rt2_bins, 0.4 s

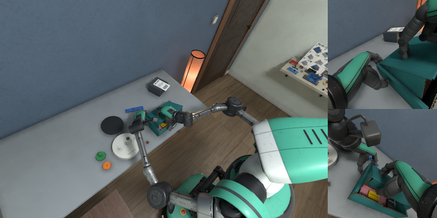R 588 61 115, 27 -1 -96, 96 0 27, 43, tips 15 17 124, 24 75 125, 6 76 125, -10 41 60, -21 40 55. L 665 111 50, -3 -47 -88, -90 40 -18, 52, tips 13 -14 124, 23 -85 126, 6 -79 125, -10 -41 62, -22 -39 56. Base. Camera 247 514 904, 38 -50 -78, -66 -73 15

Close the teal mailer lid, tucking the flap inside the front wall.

0 116 128 119 128 111 128 174 128 128 128 128 127 128 128 128 128 128 128 128 128 129 127 128 128 128 128 128 128 118 128 129 128 128 128 128 128 128 128 128 128 129 128 128 129 128 128 128
